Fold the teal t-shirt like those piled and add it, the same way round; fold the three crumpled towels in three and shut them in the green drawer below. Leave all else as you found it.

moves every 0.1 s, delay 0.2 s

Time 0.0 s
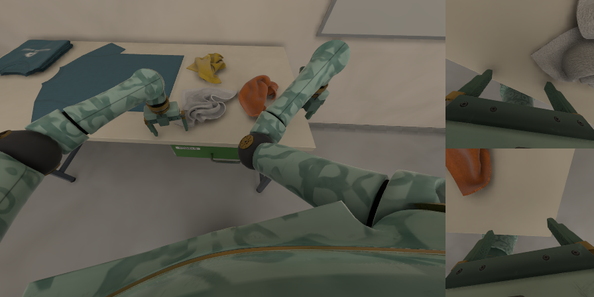C558 R565605348500600500597500523110e520579298 L447621345500600500598500522110e407561285 E487559

hold
E510496
E534488
E567475
E599463
E622455
E631452
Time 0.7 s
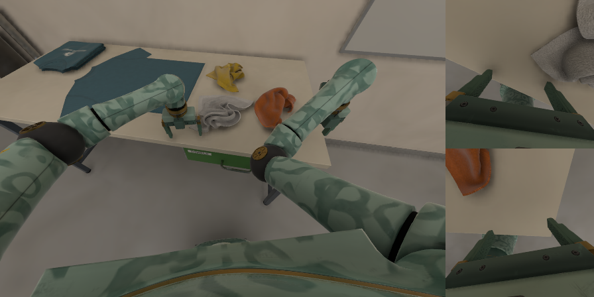C554 R583606334500600500600500506110e530581292 L467622351500600500600501505110e417562299 E497555

E623455
E599463
E564476
hold
hold
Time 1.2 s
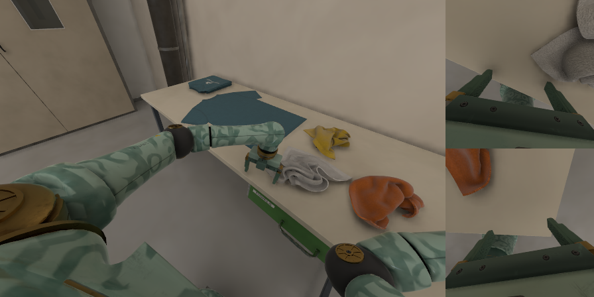C542 R625610267500600500586500449110e558584262 L538626346500600500585500448110e468566331 E531543

hold
hold
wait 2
L498493500500502500460
L496486499500503500460
R499499499 L495479499500505500460
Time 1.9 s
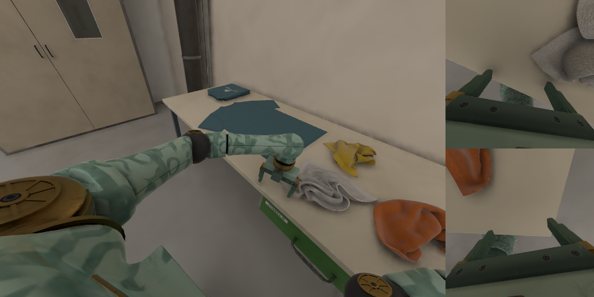C539 R628611251500600500580500439110e561585254 L551627340500600500579500439110e479566334 E537540

R499499499 L493474499500507500477
L490474499500509500500
L487477499499511500500
L485483498499514500500
L483488498500516500500
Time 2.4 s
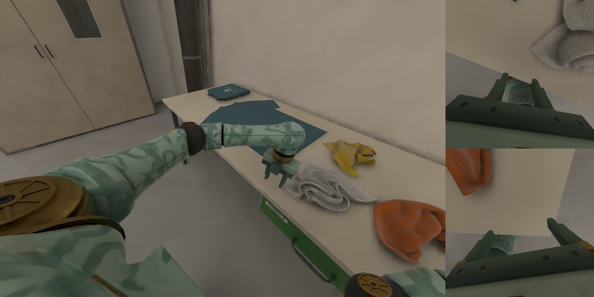C539 R628611251500600500580500439110e561585254 L548616340500600501572501430048e475561337 E537540

L480491498500517500500
L479491497500517500500
L479492497500517500500
L478492497500517501500
L477493496500517501500
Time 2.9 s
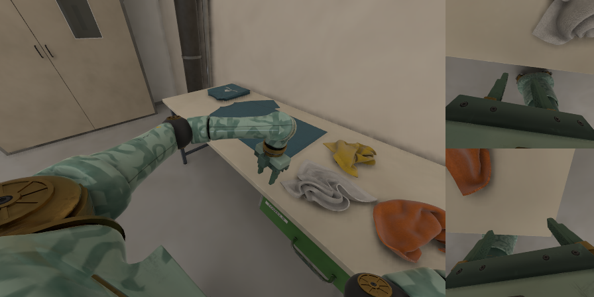C539 R628611251500600500580500439110e561585254 L538609339501600500548500412048e465559340 E537540

L476493496500517500500
L475494495499517500500
L474494495500517501500
L473495495500517501500
L472496495500517500500
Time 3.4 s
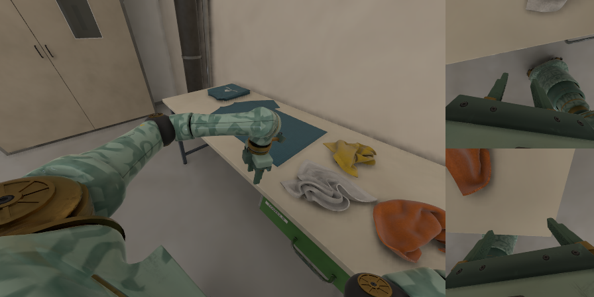C539 R628611251500600500580500439110e561585254 L527606338501600500520500402048e453558342 E537540

L471497494500517500500
L471496494500517501500e473501497
L469497493500517501500e472502495
L468498493500517500500
L466498493499517500500
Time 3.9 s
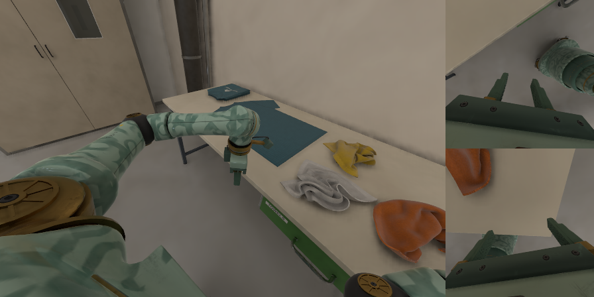C539 R628611251500600500580500439110e561585254 L510603335500600500484500401048e439557341 E537540

L466498492499517501500
L468498493500516501500
L470499493500514500500
L473500494500512500500
L478500495500510500500
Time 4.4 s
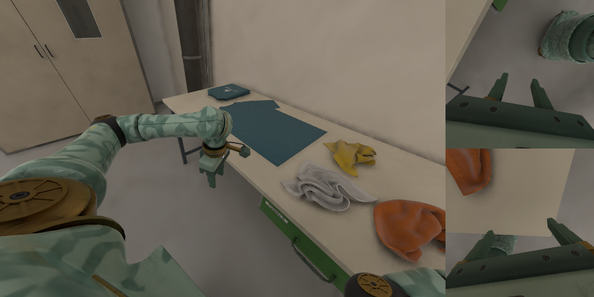C539 R628611251500600500580500439110e561585254 L493602331500600500454500411048e421556337 E537540

L483499496500507501500
L488499497500505501500
L493500498
L498500499500501500500
hold
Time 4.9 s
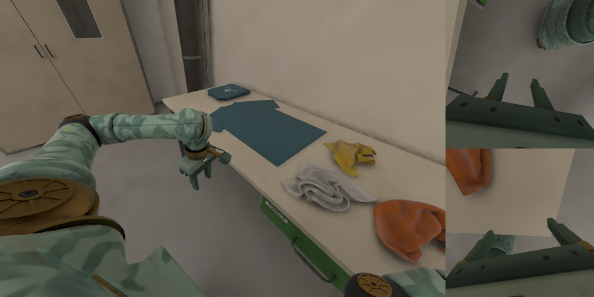C539 R628611251500600500580500439110e561585254 L482602329500600500439500420048e409553331 E537540

hold
hold
R501499499
R502498496498500499500
R504497492495499498500
R506496489492499496500
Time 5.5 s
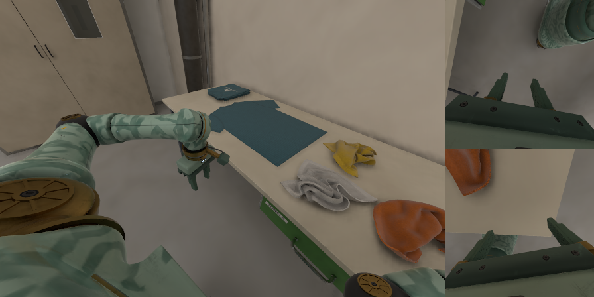C539 R628611251500600500580500439110e561585254 L481602329500600500439500421048e409553331 E537540

R509494486489498495500
R511491482486498494500
R513488479483498493500
R515484477480497491500
R516479476478497490500e506508491
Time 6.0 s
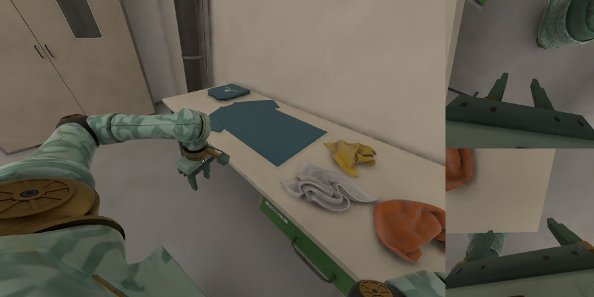C539 R632608245508598483580483443110e563588252 L481602329500600500439500421048e409553331 E537540

R517474475475497488500e506509490
R518468477473496486500e507511487
R518462480470495485500e507513484
R516455485467494483500e508514482
R513449493464494481500e508516480
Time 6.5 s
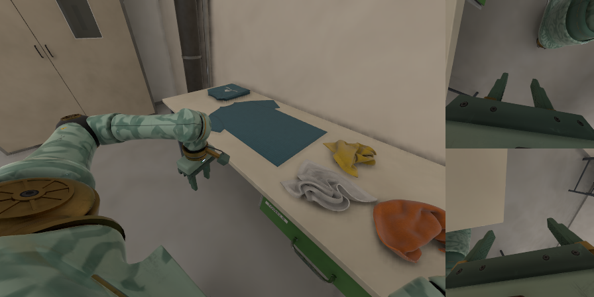C539 R641595232529578444576446463110e567593246 L481602329500600500439500421048e409553331 E537540

R509445503463493479500e508515478
R503444515462492477500e508515476
R496445529461491474500e509515475
R488450543461489471500e511514473
R480458555462486469500e513511471
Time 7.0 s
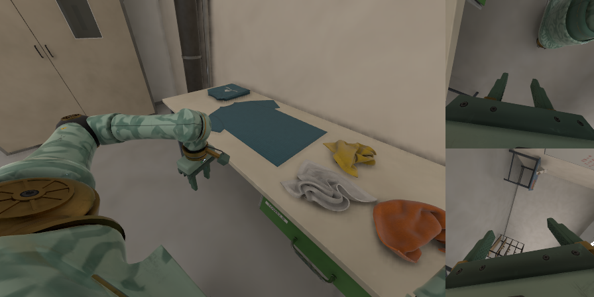C539 R647570230553522418554417513110e571600236 L481602329500600500439500421048e409553331 E537540

R474469565461482469500e516509469
R470483575458479472500e520507466
R472497579454478479500e521505465
R476510575453481487500
R479520568455484493500
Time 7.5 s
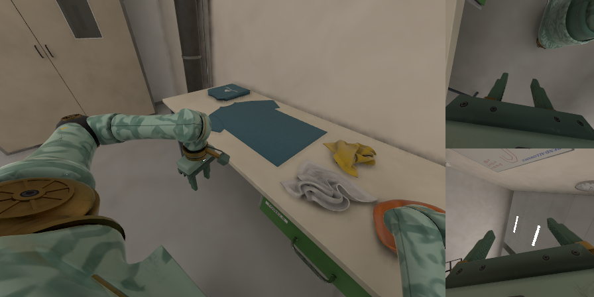C539 R635548263557430458491443582110e579606221 L481602329500600500439500421048e409553331 E537540

R478529563457486496500
R476539559457486497500
R473547554457485497500
R472554547458483496500
R471557540459481495500e522487478
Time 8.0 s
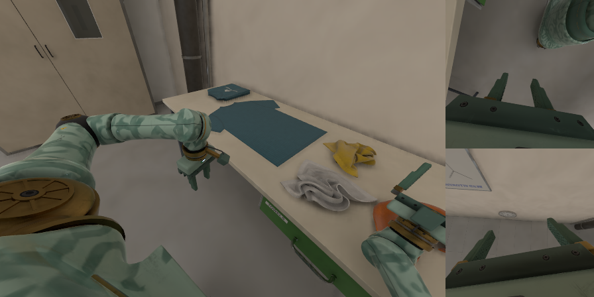C539 R623561300547422541460523589110e587606206 L481602329500600500439500421048e409553331 E537540

R471554532460480493500e527481483
R472546524463480490500e529478488
R472533517467480484500e528475494
R469521512471479478500e527473500
R466512506476477473500e524473504
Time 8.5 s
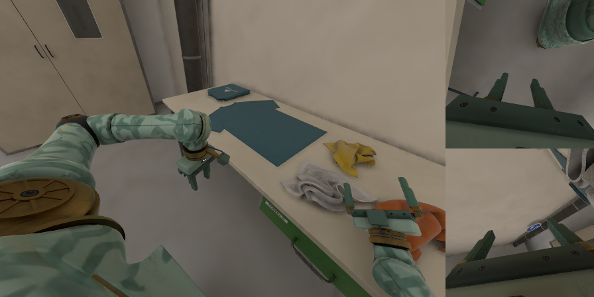C539 R608590321517471594446577534110e598599196 L481602329500600500439500421048e409553331 E537540

R462508499480475468500e521475506
R462506493484473465500e518476507
R464505487487472464500e515477508
R467505480490470464500e514478508
R473506475491469465500e512479507
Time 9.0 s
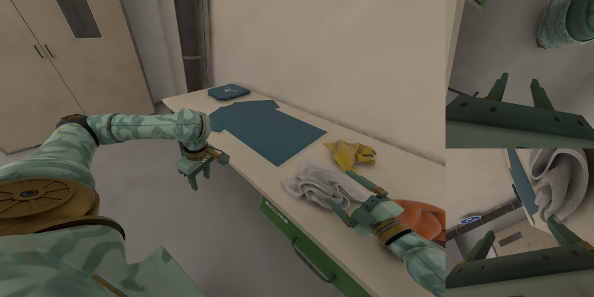C539 R589599322473518595493598480110e609586198 L481602329500600500439500421048e409553331 E537540

R480507471492469466500
R486506468494468467500
R492506466494468469500
R499504465494469471500e508481505
R504503465495470473500e506483504
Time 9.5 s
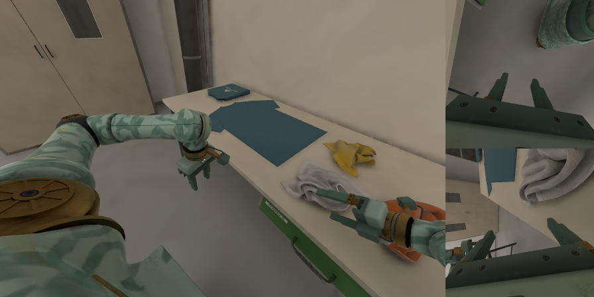C539 R577604309452558566564574481110e616575201 L481602329500600500439500421048e409553331 E537540

R508501466495470475500e506483504
R512499468495471477500e506483504
R514497470495472478500e505484503
R516495472495473480500e504484503
R517494475495475482500e504485502
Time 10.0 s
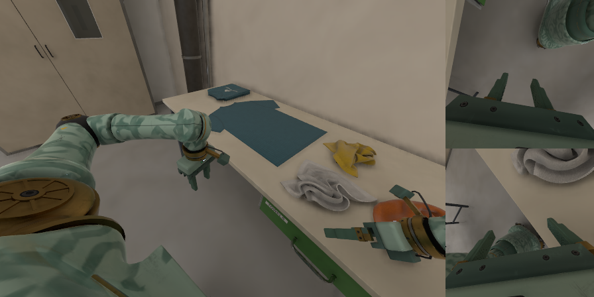C539 R579606292459584536591538516110e619566202 L481602329500600500439500421048e409553331 E537540

R518493478495478484500e503487502
R518492480495479485500e503488502
R516492483495481487500e503489502
R514492486496483489500e502491501
R513492489497486491500e501492501
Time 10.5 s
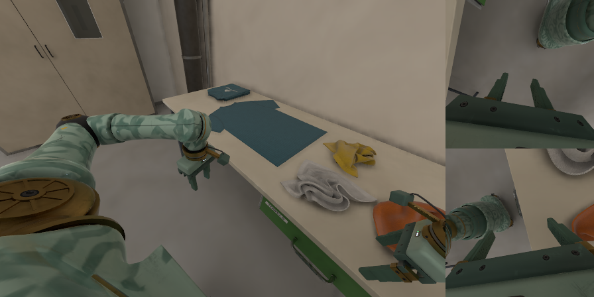C539 R590604276482598511581509558110e621559202 L481602329500600500439500421048e409553331 E537540

R512493490497488492500e501493501
R510494492497491493500
R507495495498493495500
R505497496498495497500
hold
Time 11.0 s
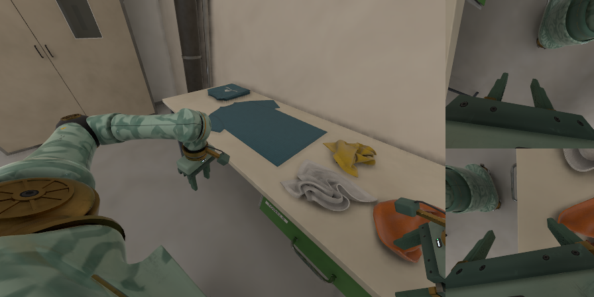C539 R597600270497600502565501576110e622554202 L481602328500600500439500421048e409553331 E537540

hold
R500499500
hold
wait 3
B501502500
B503506498
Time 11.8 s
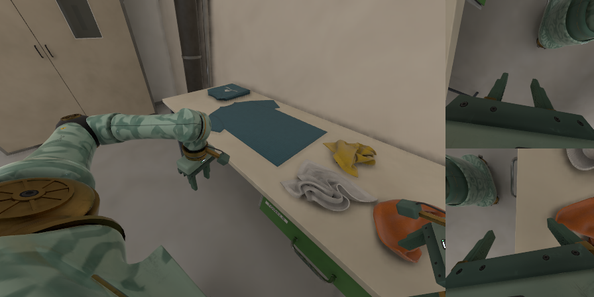C539 R598600269500600500562500579110e622553202 L481602329500600500439500421048e409553331 E537540

B506511497
B508516495
B511521494
B513526492
B516530491
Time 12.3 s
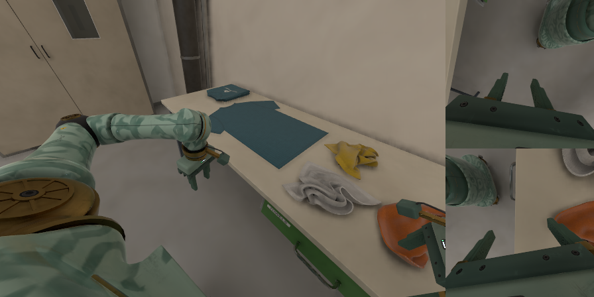C539 R598600269499600500562500579110e622553202 L481602329500600500439500421048e409553331 E537540

B518535490
B520539489
B522542487
B524545486
B526549486
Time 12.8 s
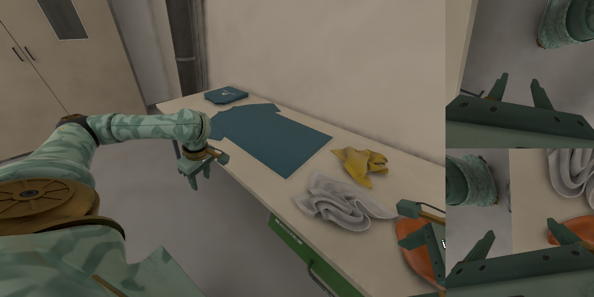C539 R598600269500600500562500579110e624553200 L481602329500600500439500421048e409553329 E537540

B527551485
B528553484
B529554484
B529555484
B530556484
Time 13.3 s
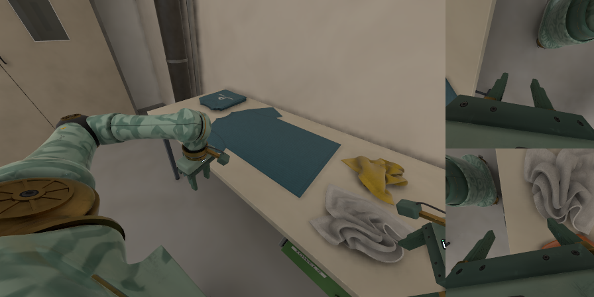C539 R598600269500600500562500579110e624553200 L481602329500600500439500421048e410553328 E537540

B529556484
B529555483
B529554483
B528553484
B527551485
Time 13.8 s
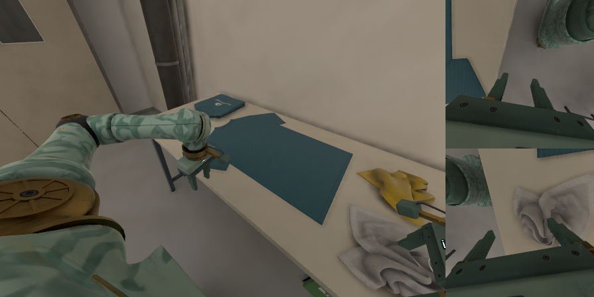C539 R598600269500600500562500579110e624553200 L481602329500600500439500421048e410553328 E537540

B526548486
B524546487
B522543488
B520539488
B519535489
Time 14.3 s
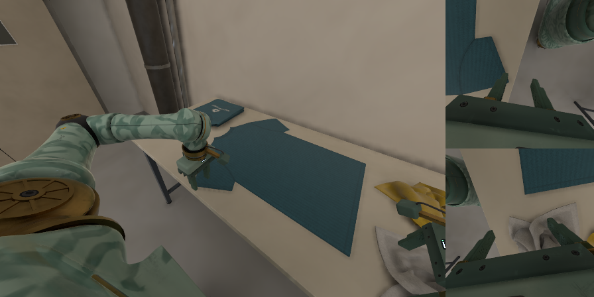C539 R598600269500600500562501579110e624553200 L481602328500600500439500421048e409553328 E537540

B516531491
B514526493
B511522494
B509517495
B506511496
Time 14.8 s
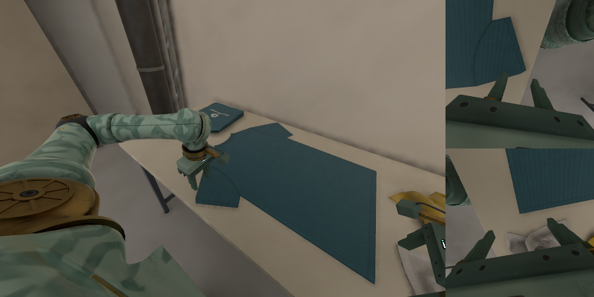C539 R598600269500600500562501579110e623553201 L481602328500600500439500421048e409553331 E537540

B503506498
hold
hold
hold
hold
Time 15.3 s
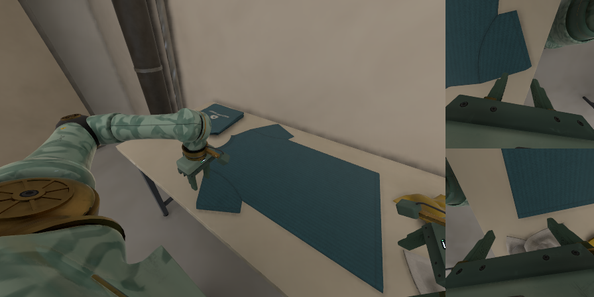C539 R598600269500600500562501579110e622553202 L481602328500600500439500421048e409553331 E537540

E498500
E483500
E454500
E423500
E403500
E403500
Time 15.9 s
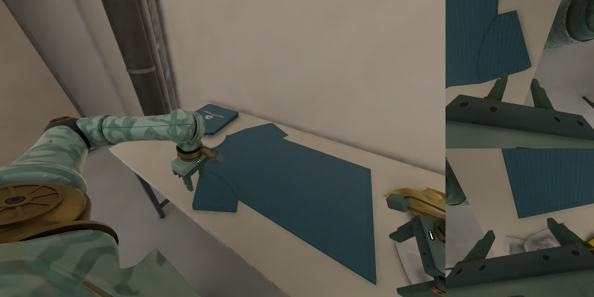C539 R597600273500600500559500581110e623553206 L477602328500600500442500419048e405553328 E535540

E425500
hold
hold
hold
hold
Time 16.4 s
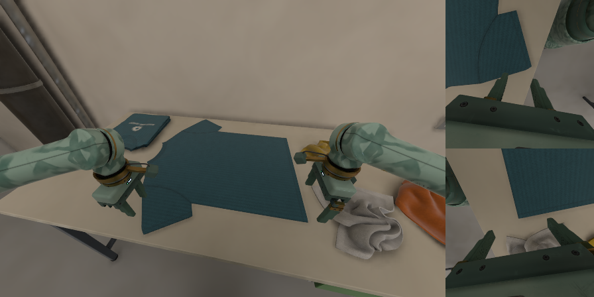C539 R567600313500600500516500599110e621553265 L436602307500600500485500401048e371553275 E508540

hold
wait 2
R500506501500500500460 L503506499500500500497
R501514504500500500460 L505513498
R502523506500501500460 L507520497500501500500
R501527506501501500476 L508525497
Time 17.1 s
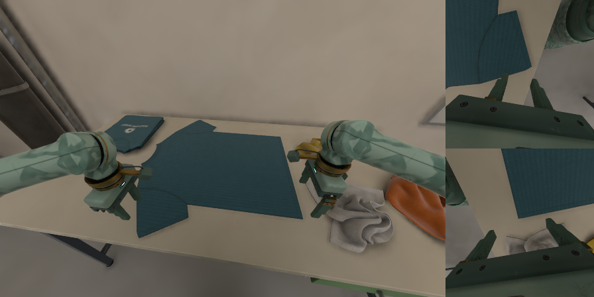C539 R565600314500600500513500599105e620554268 L434602306500600500487500401047e370553272 E507540

R501529504 L506527497500501500500
R501530502 L504527498500501500500
R501530501 L502527499
R500529500 L500527500
R500524500 L500522500
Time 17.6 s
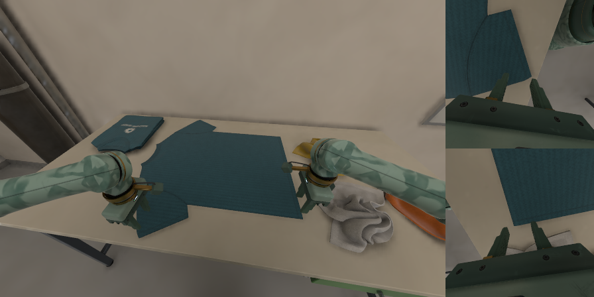C539 R566615317500600500514500599046e618563267 L438616305500600500485500401045e373560273 E507540

R500517499 L500516500
R500509499 L500509499
hold
hold
R499499500500501500500
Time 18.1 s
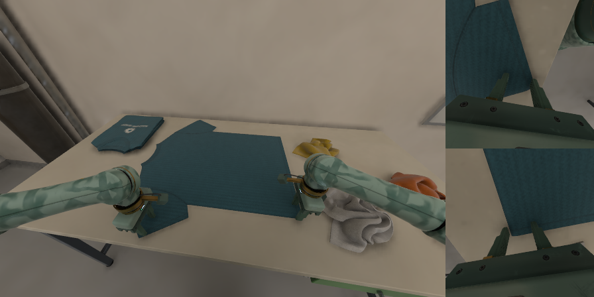C539 R566627317500600500514500599046e617569265 L438627305500600500485500401045e374565272 E507540

hold
R500500500
hold
R500501499 L500500500
R500502499 L500501500
R500502500 L500502499
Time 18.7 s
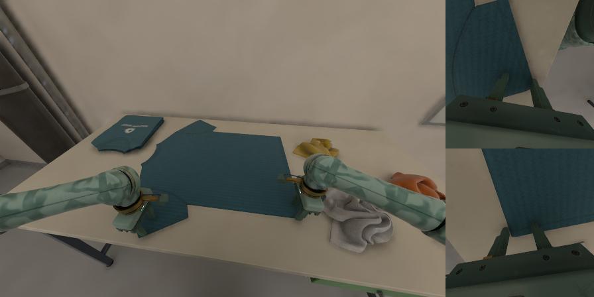C539 R566627317500600500515500599046e616569266 L438627305500600500485500401045e374565272 E507540

R500502500 L500503499
R500502499 L500503500
R500503499 L500502500
R500503500 L500502500
L500502499
